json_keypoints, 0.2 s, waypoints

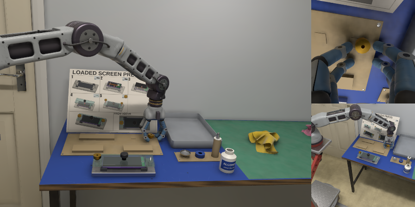R 621 -648 20, 0 1 -100, 17 -98 -1, 36, tips 18 -26 147, 18 26 147, -18 26 146, -18 -26 147. Base. Camera -488 -453 540, 94 -17 -31, -15 -99 8
{"arm": {"points": [620.4, -649.0, 140.5, 615.7, -620.6, 20.7, 625.4, -675.9, 20.3], "thumb": [18.4, -26.2, 146.7], "index": [18.4, 25.9, 146.6], "middle": [-18.4, 26.1, 146.3], "ring": [-18.4, -26.2, 146.8]}, "base": [0.0, 0.0, 0.000]}

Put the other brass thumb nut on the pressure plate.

{"arm": {"points": [621.1, -648.3, 139.5, 618.0, -628.3, 19.6, 624.8, -667.0, 19.4], "thumb": [18.4, -16.2, 146.7], "index": [18.4, 15.9, 146.6], "middle": [-18.4, 17.1, 146.3], "ring": [-18.4, -16.2, 146.8]}, "base": [0.0, -0.1, 0.000]}
